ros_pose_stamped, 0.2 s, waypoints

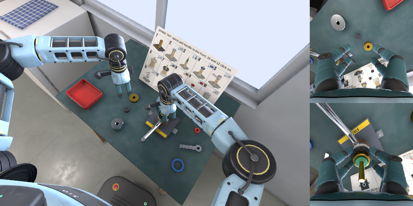R 510 -27 96, 0 0 -100, 70 71 0, 34, tips 19 -25 131, 19 25 131, -19 27 131, -19 -26 131. L 505 174 170, -1 0 -100, 74 68 -1, 49, tips 18 33 131, 19 -32 131, -19 -32 131, -19 32 131. Base. Camera 193 -96 757, 46 17 -87, 43 -90 5
right_pose: {position: {x: 0.5103, y: -0.0265, z: 0.0957}, orientation: {x: 0.378, y: 0.926, z: 0.000, w: 0.002}}
right_gripper: {position: 0.0342}
right_thumb: {thumb_x: 0.0191, thumb_y: -0.0252, thumb_z: 0.1306}
right_index: {index_x: 0.0186, index_y: 0.0252, index_z: 0.1307}
right_middle: {middle_x: -0.0186, middle_y: 0.0271, middle_z: 0.1309}
right_ring: {ring_x: -0.0186, ring_y: -0.0260, ring_z: 0.1307}
left_pose: {position: {x: 0.5047, y: 0.1738, z: 0.1704}, orientation: {x: -0.402, y: -0.916, z: 0.001, w: 0.004}}
left_gripper: {position: 0.0487}
left_thumb: {thumb_x: 0.0182, thumb_y: 0.0327, thumb_z: 0.1306}
left_index: {index_x: 0.0186, index_y: -0.0322, index_z: 0.1310}
left_middle: {middle_x: -0.0186, middle_y: -0.0322, middle_z: 0.1310}
left_ring: {ring_x: -0.0186, ring_y: 0.0323, ring_z: 0.1308}
base: {forward: 0.0000, left: 0.0000, turn_left: 0.000}

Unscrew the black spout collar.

right_pose: {position: {x: 0.5108, y: -0.0269, z: 0.0961}, orientation: {x: 0.445, y: 0.895, z: -0.001, w: 0.001}}
right_gripper: {position: 0.0385}
right_thumb: {thumb_x: 0.0191, thumb_y: -0.0282, thumb_z: 0.1306}
right_index: {index_x: 0.0186, index_y: 0.0282, index_z: 0.1307}
right_middle: {middle_x: -0.0186, middle_y: 0.0301, middle_z: 0.1309}
right_ring: {ring_x: -0.0186, ring_y: -0.0290, ring_z: 0.1307}
left_pose: {position: {x: 0.5048, y: 0.1736, z: 0.1704}, orientation: {x: -0.402, y: -0.916, z: 0.001, w: 0.004}}
left_gripper: {position: 0.0492}
left_thumb: {thumb_x: 0.0181, thumb_y: 0.0329, thumb_z: 0.1307}
left_index: {index_x: 0.0186, index_y: -0.0325, index_z: 0.1310}
left_middle: {middle_x: -0.0186, middle_y: -0.0328, middle_z: 0.1310}
left_ring: {ring_x: -0.0186, ring_y: 0.0335, ring_z: 0.1308}
base: {forward: -0.0001, left: -0.0001, turn_left: 0.000}
